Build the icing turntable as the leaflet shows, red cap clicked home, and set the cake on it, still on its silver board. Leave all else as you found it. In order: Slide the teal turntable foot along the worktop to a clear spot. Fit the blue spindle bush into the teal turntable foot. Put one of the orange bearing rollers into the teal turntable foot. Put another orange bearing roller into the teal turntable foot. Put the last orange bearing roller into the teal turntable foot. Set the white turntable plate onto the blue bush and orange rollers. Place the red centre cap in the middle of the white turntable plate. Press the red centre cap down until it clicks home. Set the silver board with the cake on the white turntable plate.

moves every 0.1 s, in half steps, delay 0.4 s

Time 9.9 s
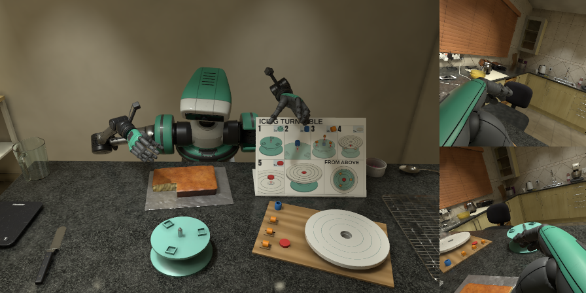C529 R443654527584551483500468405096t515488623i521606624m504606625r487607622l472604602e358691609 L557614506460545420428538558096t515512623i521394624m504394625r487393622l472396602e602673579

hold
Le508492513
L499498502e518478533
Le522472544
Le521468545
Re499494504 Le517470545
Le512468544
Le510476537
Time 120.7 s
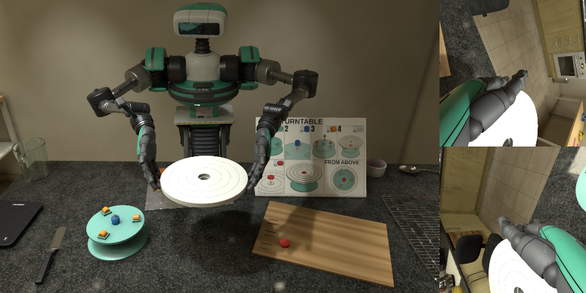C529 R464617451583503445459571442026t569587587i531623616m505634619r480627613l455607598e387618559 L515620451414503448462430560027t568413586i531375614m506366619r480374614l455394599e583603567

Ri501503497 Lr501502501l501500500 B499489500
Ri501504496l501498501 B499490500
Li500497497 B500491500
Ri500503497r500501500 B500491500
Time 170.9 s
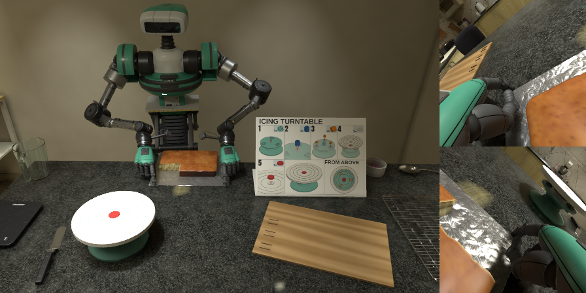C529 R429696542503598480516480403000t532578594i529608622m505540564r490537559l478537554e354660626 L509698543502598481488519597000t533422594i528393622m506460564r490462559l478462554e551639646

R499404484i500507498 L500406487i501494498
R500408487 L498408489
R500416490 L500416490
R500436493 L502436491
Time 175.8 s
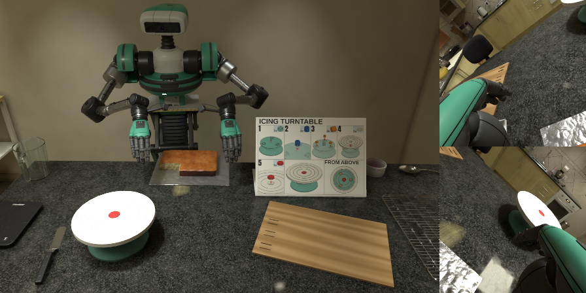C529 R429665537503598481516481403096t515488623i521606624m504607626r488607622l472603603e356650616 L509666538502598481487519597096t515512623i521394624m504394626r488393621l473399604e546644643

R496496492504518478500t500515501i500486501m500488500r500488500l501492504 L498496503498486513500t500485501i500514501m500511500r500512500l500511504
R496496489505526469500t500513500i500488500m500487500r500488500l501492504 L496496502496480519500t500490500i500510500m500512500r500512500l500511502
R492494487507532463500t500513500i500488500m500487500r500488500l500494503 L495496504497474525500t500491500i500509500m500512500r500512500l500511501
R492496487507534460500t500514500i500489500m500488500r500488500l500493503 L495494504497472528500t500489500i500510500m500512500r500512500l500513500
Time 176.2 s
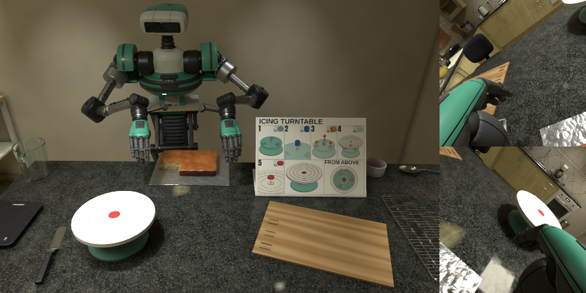C529 R429664537506598482513481403087t515496624i521597625m504601625r488601622l472601604e356650616 L509666538500598481484519597087t515504625i521403626m504399625r488399622l472404607e546644643

R491496486508536459500t500513500i500488500m500488500r500488500l500490502 L495494504496472529500t500489500i500510500m500512500r500512500l500512500
R492496487509536457500t500510500i500488500m500488500r500488500l500488501 L495494504494470528500t500491500i500510500m500512500r500512500l500505500
R492494487509538457500t500507500i500495500m500488500r500488500l500490500 L494496505495470526500t500491500i500511500m500512500r500511500l500504500
R492496487506538458500t500501500i500496500m500495500r500495500l500491499 L492494504497470528500t500492500i500507500m500505500r500505500l500502500
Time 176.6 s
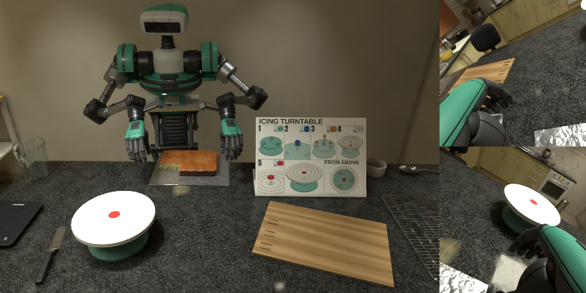C529 R428663534529594483485486402051t515515624i521579625m504583625r488583622l472590609e357654618 L507665539486596477463517591055t515488625i521418626m504416626r488417622l472423609e545647644

R494498488506536458500t500502500m500496500r500496500l500496500 L494496505496472529500t500496500i500504500m500505500r500504500
R494498488508536459500i500497500m499500500l500495500 L494494505496472529500t500499499i500502499m500502499
R494496488508536459500t500501500i500499500m500498500l500498500e518520513 L494496505495470526500t500499500m500502500
R494496488508536459500t500502500i500498500m500499500l500497500e519520514 L494494505495470526500t500499500
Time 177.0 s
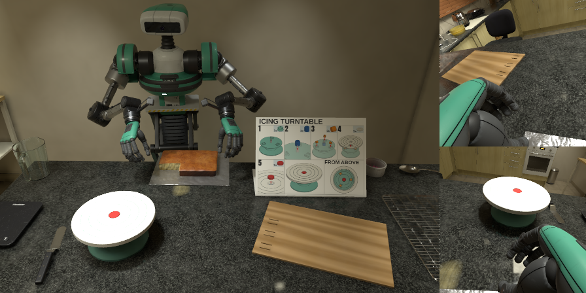C529 R427662531551583477458501409033t515523624i521571626m504571625r488572622l473576609e360659621 L506663539473591469442510581033t515477625i521430626m504428626r488428622l472428609e543650645

R496498489506536458500t500501500i500501500e524522515 L492498504496472529500i500499500
R497496488506536458500i500501500e528522516 L492496504496472529500
R497498490509536457500i500501500 L494498505497470528500
R496498495508536459500 L496496509497472528500
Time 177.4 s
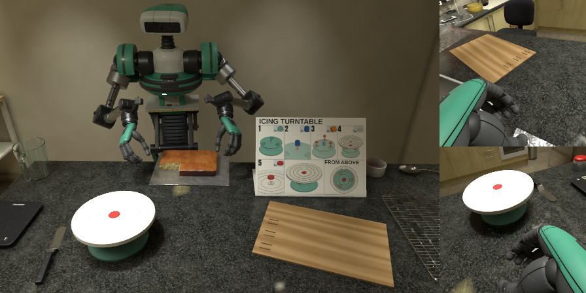C529 R427661528567567467440522423029t515524624i521568626m504569625r488570622l472573609e364663624 L504662540463583459426500567030t515476625i521431625m504430626r488430622l472428609e540654646

R496504512511530461500 L502504521502474531500
R495508534515524466500 L511508533505478536500
R493516560519516471500 L523516549510482540500
R491522580522508474500 L534524562514486542500
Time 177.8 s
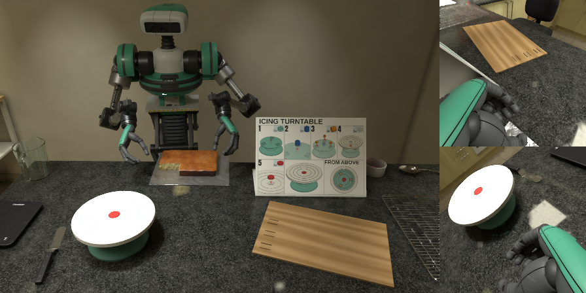C529 R426660526573550454433542439029t515525624i521569626m504569625r488570622l472572609e370668628 L503662541457575450416487553030t515476625i521431625m504430626r488430622l472428609e537659647

R490526594523504475500e486532567 L539528571517488545500
R489526599522502477500 L540528574518488546500
R491528600522500477500 L540530574518488546500
R490528597524500478500 L539532571518488546500
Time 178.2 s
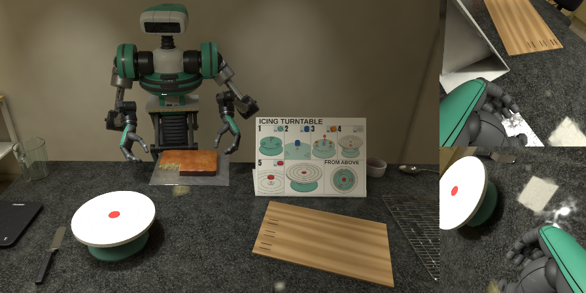C529 R425664538578539451439566455029t515525624i521569626m504569625r488570622l472572609e372674637 L507665551443563448418458538030t515476625i521431625m504430626r488430622l472428609e537663656

R490528597525502476500e488520580 L538532573517490547500e493516574
R492528598524502478500e465510581 L538530573517490547500
R492530598522500477500e461504586 L538532573517490545500
R493530594521500478500 L535534568516490542500
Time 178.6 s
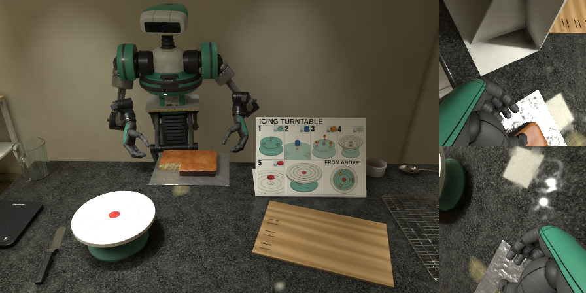C529 R423668556582534455449579466029t515525624i521569626m504569625r488570622l472572609e370680652 L513670565431550449431432527030t515476625i521431625m504430626r488430622l472428609e538667672

R496538576519500481500 L526540556514492535500
R501546556515498486500 L516548539511494528500
R507556528509498492500 L503558520507496518500
R511564508 L493564502
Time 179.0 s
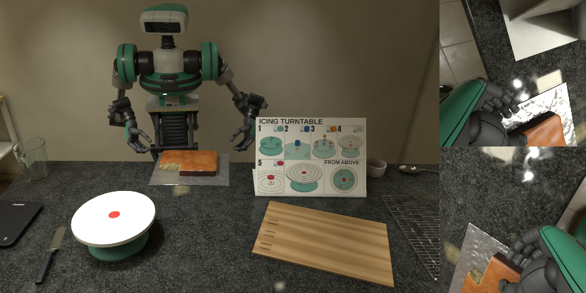C529 R421674575586527458462591481029t515525624i521569626m504569625r488570622l472572609e365682670 L520675579421532448455412513030t515476625i521431625m504430626r488430622l472428609e534671686

R512564497501500498500 L486564495
R512558494 L488558493
R508542496 L489544494
R505528496 L494528498
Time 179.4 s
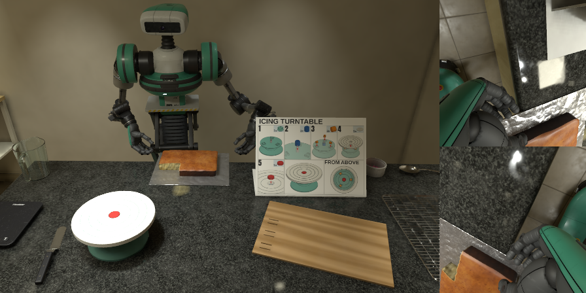C529 R422685583588524460468594487029t515525624i521569626m504569625r488570622l472572609e365681682 L522686584419524446468406507030t515476625i521431625m504430626r488430622l472428609e528673691

L497512498
R501506498
Ri500503500
Ri501504501 L500500500
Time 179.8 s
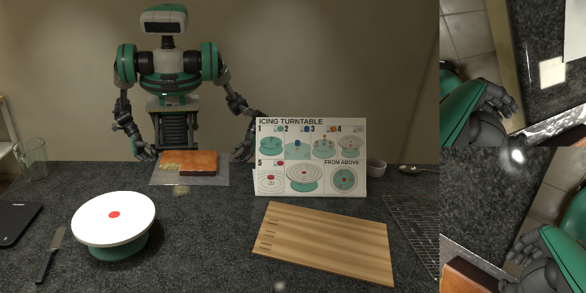C529 R424694582588524460469594487028t515525624i521567625m504569625r488570622l472572609e367681684 L520696584419524447467406507030t515476625i521431625m504430626r488430622l472428609e526675692

hold
R502498501i501504501 L497500500
R505500504 L492498501
R510500510500502500500t500501500i500500501m500499500r500496500l500496500e497498508 L484498505t500496500i500504501m500504500r500504500l500504500
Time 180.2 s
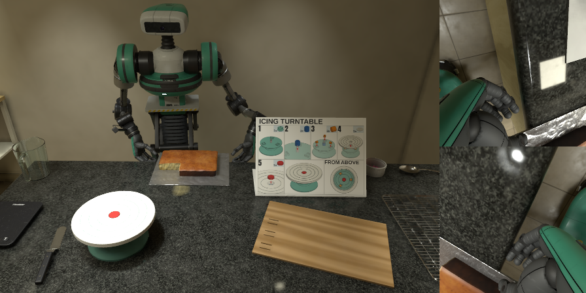C529 R424695582588524460469594487028t515525624i521568625m504569625r488570622l472572609e367681684 L520696583419524447467406507030t515476625i521431625m504430626r488430622l472428609e526675692

R514500515500504500500t500507499i499495499e490496510 L478498509500502500500t500492498i500503499m500502499
R519500514t501516496i499489497m500496499e488496506 L476498509t500497500i500501500m500502500r500502500l500502500
R523500509t500501500i500497499m500498500e491498496 L472498507t500496499i500503499m500501499r500501500l500501500
R523500502t500501500i500499500e496500492 L473498503t501490498i500507499m500503499
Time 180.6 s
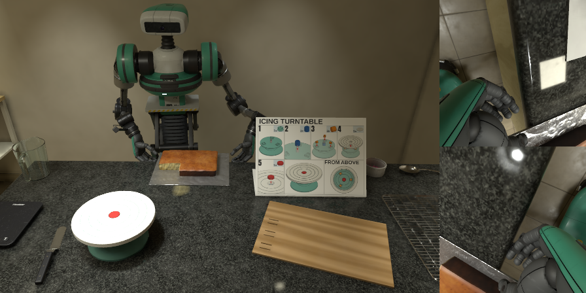C529 R425695583588524459469594488030t515525624i521571626m504569625r488569622l472571609e367681685 L518696584419524447467406507029t515475625i521431626m504431626r488431622l472429609e525675693

R518500499t500505499i500497500m500499500e500502493 L480500500t500501500i500499500m499500500
R513498500t500498500i500501500m500500501 L487500500t500496499i500501500m500502500
Rt499495501i500502501m500499500 Lt499506502i500497501m500500501
L497500500t499504501
